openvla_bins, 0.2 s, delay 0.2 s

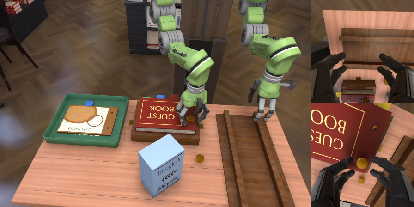R 142 56 899, 1 72 69, 96 -20 20, 41, tips 19 -28 147, 18 29 147, -18 28 147, -18 -28 147. L 396 21 878, 0 72 70, -8 70 -71, 79, tips 18 48 146, 18 -48 146, -18 -48 147, -18 48 146. Base. Camera 1609, 0 -72 -69

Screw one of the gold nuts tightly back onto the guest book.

130 128 129 126 66 68 83 128 128 128 128 128 128 128 128 128 128 128 128 128 128 128 128 128 128 161 128 128 128 128 128 128 128 128 128 128 128 128 128 128 128
